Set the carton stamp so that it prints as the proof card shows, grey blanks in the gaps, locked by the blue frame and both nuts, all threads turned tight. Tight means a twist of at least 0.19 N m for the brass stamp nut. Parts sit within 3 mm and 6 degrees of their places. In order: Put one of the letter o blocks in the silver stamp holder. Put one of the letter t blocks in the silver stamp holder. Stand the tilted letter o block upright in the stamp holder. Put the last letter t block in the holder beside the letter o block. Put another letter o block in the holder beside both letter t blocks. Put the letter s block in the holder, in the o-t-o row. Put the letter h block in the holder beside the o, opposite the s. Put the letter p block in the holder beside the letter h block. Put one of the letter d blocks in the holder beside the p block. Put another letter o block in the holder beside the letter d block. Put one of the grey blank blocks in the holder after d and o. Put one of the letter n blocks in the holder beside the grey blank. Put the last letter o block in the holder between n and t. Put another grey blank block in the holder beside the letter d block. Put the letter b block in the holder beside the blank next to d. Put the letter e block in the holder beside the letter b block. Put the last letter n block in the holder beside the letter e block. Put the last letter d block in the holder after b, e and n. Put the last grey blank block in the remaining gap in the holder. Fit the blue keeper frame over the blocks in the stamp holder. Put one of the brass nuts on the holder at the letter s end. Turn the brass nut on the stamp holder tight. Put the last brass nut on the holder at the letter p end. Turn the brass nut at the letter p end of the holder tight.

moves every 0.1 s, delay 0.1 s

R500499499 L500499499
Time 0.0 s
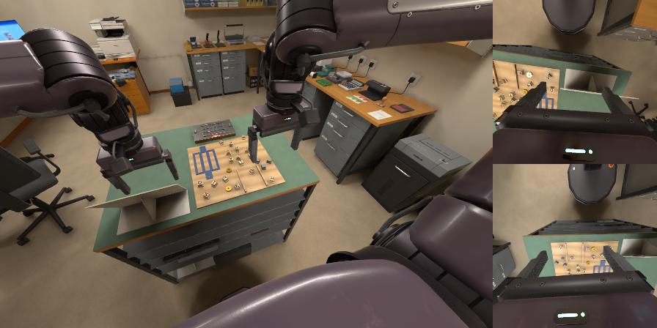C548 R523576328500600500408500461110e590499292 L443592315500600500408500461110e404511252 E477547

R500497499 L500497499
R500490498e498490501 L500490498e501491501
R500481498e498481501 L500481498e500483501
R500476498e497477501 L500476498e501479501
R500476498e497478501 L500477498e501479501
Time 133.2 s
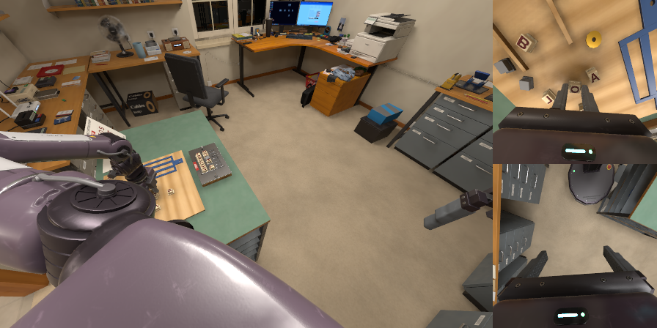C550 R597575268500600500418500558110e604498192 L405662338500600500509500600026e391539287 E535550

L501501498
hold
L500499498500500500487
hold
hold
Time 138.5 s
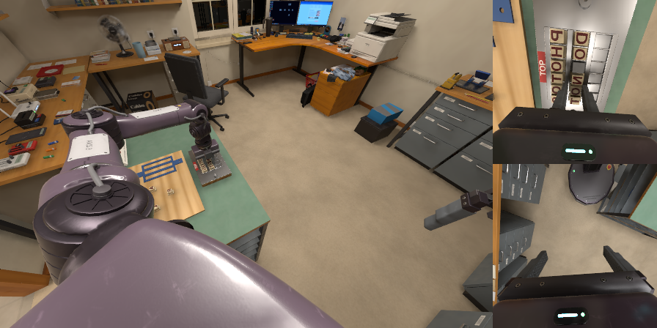C550 R597575267500600500418500558110e603498191 L460657379500600500588500547026e416563325 E535550

L491472488500489500500
L481478477500477500500
L469490464500463500500
L462499455500453500500
L459503451500449500500
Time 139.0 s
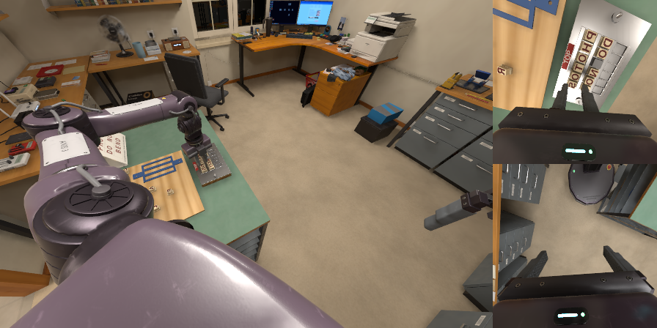C550 R597575267500600500418500558110e603498191 L452647370500600500568500573026e405557317 E535550

L459504451500448500500
L459505451500447499500e480473458
L459504451500447499500e483476455
L459504451500448499500e487477454
L459504451500448500500e491479454
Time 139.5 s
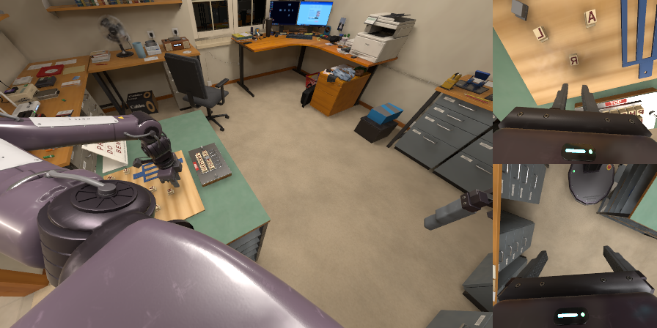C550 R597575268500600500418500558110e604498192 L427650342500600501466500594026e391538287 E535550

L459504451499448500500e494482453
L461504453500450499500e498486455
L466504460500457499500e500490461
L473505467500465500500e501495470
L483508479500478500500
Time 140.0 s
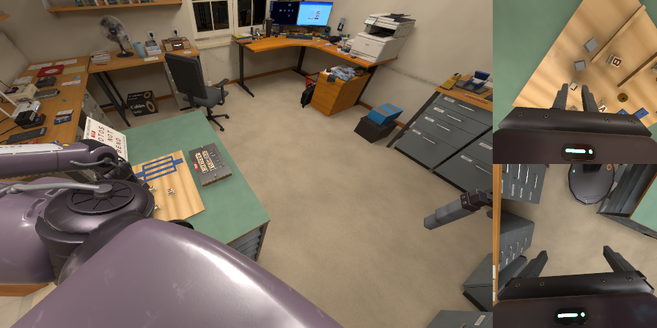C550 R597575268500600500418500558110e604498192 L406652318500600500405500532026e390531265 E535550

L492510490500490500500
L497507497
hold
L500500498
L500499498500500500500
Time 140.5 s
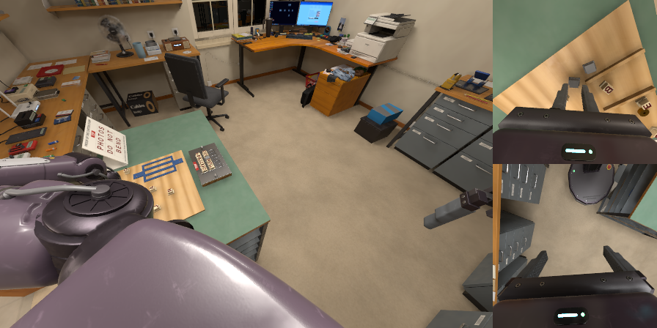C550 R598575268500600500418500558110e604498192 L403656314500600500401500517026e390532264 E535550

L500500498
L501505498
L502511498
L501512499
L500509499
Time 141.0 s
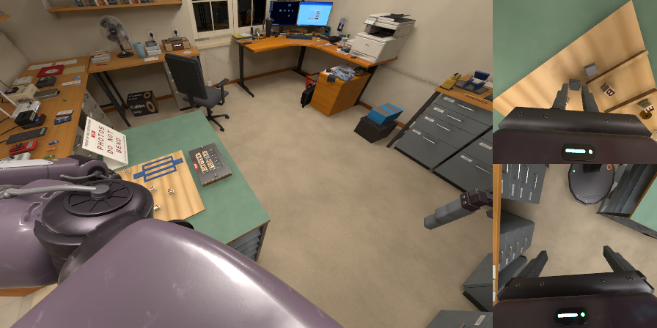C550 R597575268500600500418500558110e604498192 L403659314500600500401500517026e389533266 E535550

L501505499500499500500
hold
hold
L500499499500500500487
L500499499
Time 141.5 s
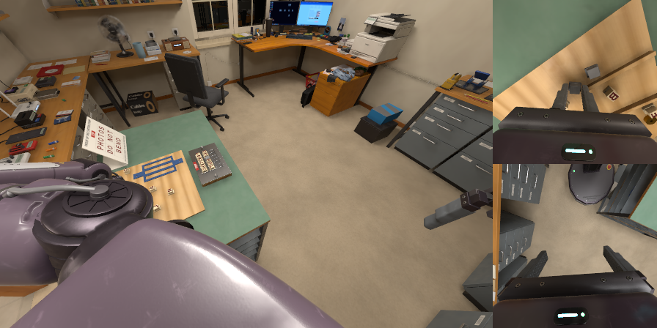C550 R597575268500600500418500558110e604498192 L403662314500600500401500516026e389535268 E535550

hold
hold
hold
hold
hold
L500499499500500500492
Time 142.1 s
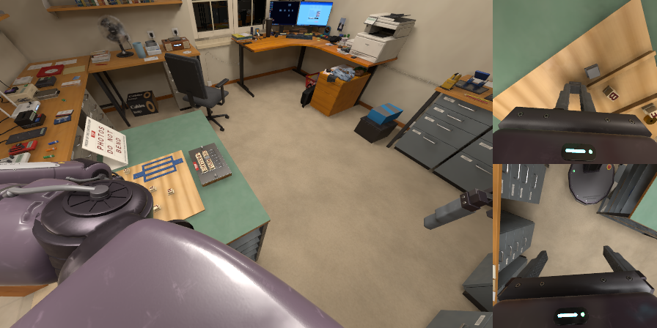C550 R597575268500600500418500558110e604498192 L403661314500600500401500516018e389535268 E535550

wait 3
L500487498
L501475500
L506471508501498500500
L513474519500496500500e500500502
L523483535500493500500e497512523
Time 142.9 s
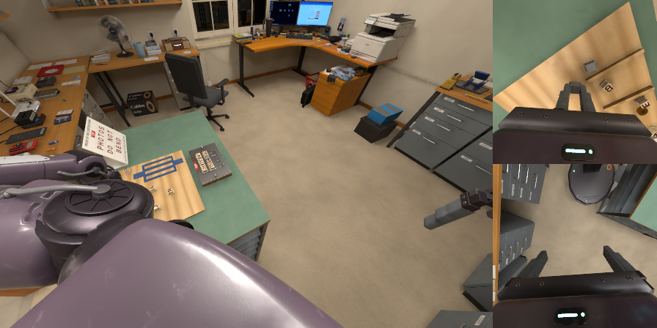C550 R598575268500600500418500558110e604498192 L404653316500600500401500515018e390531264 E535550

L531493550500490500500e496522543
L534498556500488500500e500526553
L535499556500488500500e505526554
L535498555500489500500
L535497554501489500500
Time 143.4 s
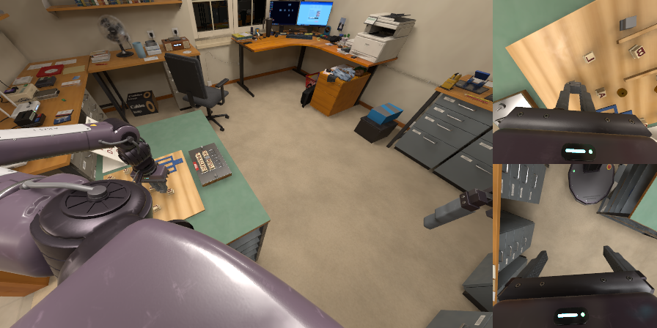C550 R597575268500600500418500558110e604498192 L422649345500600499400500494018e391544291 E535550

L535497554501488500500
L535497555501488500500
L535497555500489500500
L534498555500489501500
L534498554501488501500
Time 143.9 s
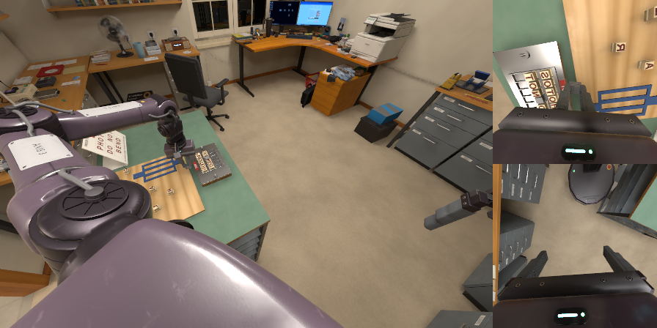C550 R597575268500600500418500558110e604498192 L441648376501600499404500473018e407557318 E535550

L534497552501489500500e550514540
L530498546501490500500
L524498538501492501500
L514504524501495501500
L506508512
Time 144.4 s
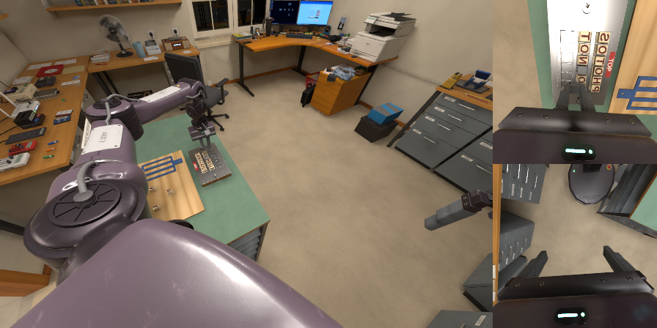C551 R597575267500600500418500558110e603498191 L456647399500600499410500456018e429562333 E535550

L501506503501499500500
hold
hold
hold
hold
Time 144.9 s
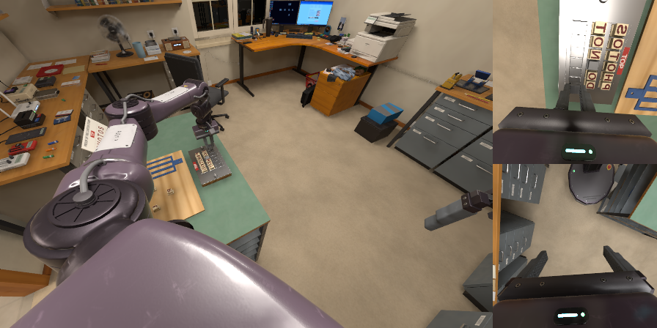C550 R597574267500600500418500558110e603498191 L458650403500600500411500454018e434563335 E535550

L501503498
L501507498
L500509498
L500508499
L500506498
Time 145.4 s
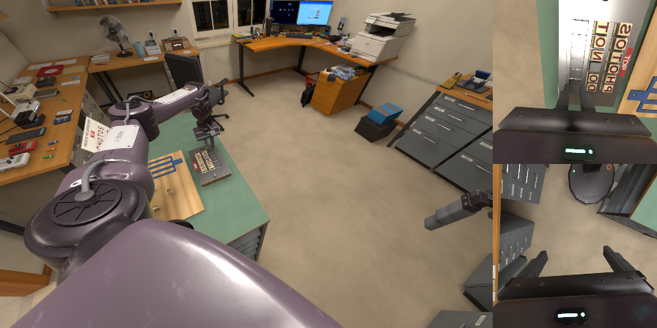C550 R597575267500600500418500558110e603498191 L458653403500600500411500454018e435564335 E535550

L500504498
L500503498
L500502498
hold
hold
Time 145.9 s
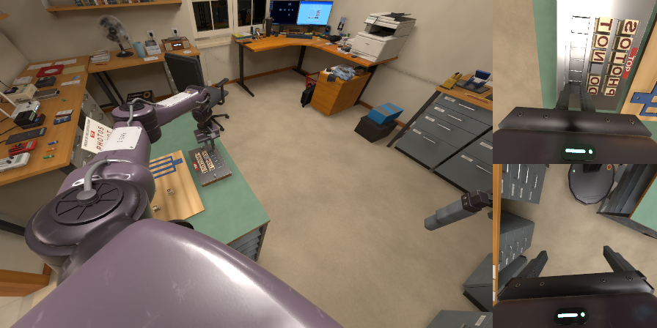C550 R597575267500600500418500558110e603498191 L458656403500600500411500454018e435566336 E535550

hold
L501500498
L501502498500500500510
L500501498500500500508
hold
L500499498
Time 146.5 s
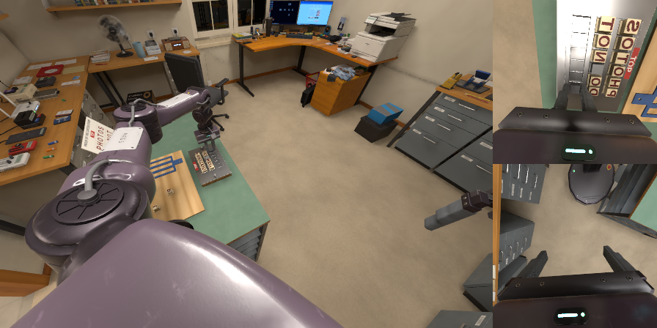C550 R597575267500600500418500558110e603498191 L458657403500600500411500454028e436566336 E535550

L500497498
L500486498
L499475496500501500500
L491474487500505500500
L481479476500509500500
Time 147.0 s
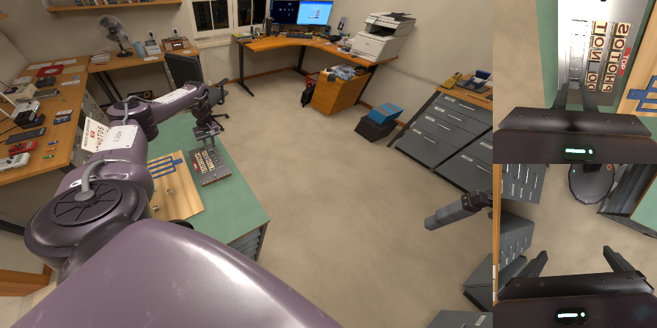C551 R597575267500600500418500558110e603498191 L457649401500600500410500457026e430563334 E535550

L470489464500513500500
L462499455500517500500
L459503452500519500500
L460503451500520500500
L461502451500520500500
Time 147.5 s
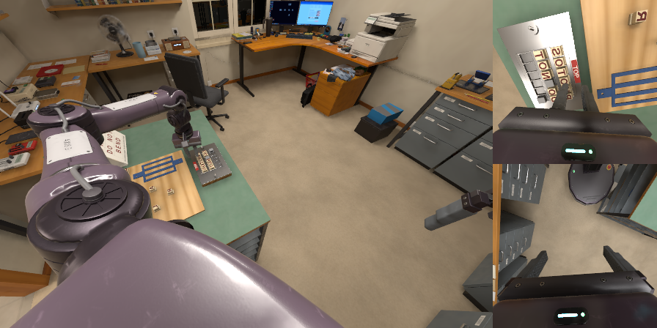C550 R597574267500600500418500558110e604498191 L437648379500600501401500487026e405556316 E535550

L461503452499520500500
L460503452499519500500e475483460
L459503452500519500500
L460503452500519499500
L459503451499519500500
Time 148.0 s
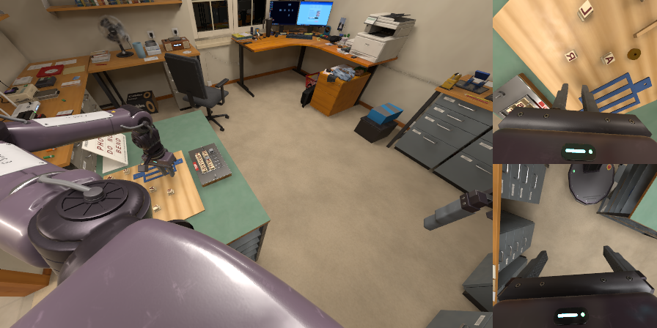C550 R597575268500600500418500558110e604498192 L415650353500600500403500524026e391545292 E535550

L459503452500520500500
L460503452500520500500
L461502453500519500500e499481464
L462502456500518500500
L467503461500516500500
